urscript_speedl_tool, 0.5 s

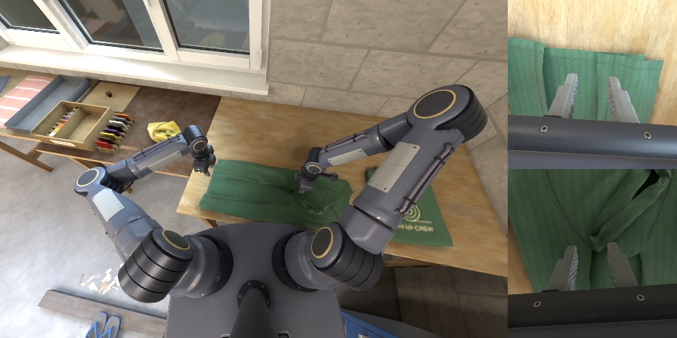R 211 749 325, 0 100 0, -19 0 -98, 33. L -200 721 393, 0 100 0, 18 0 98, 33. Base. Head -2 61. Camera 1584, 0 88 48, 100 0 0

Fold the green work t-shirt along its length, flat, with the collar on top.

speedl(in_tool([0.002, 0.003, 0.056, 0.00, 0.00, 0.00]), a=5) # right
rq_move(177) # right
speedl(in_tool([0.000, 0.000, 0.000, 0.00, 0.00, 0.00]), a=5) # left
rq_move(178) # left
set_base([0.000, 0.000, 0.000])
set_head([0.00, 0.00])
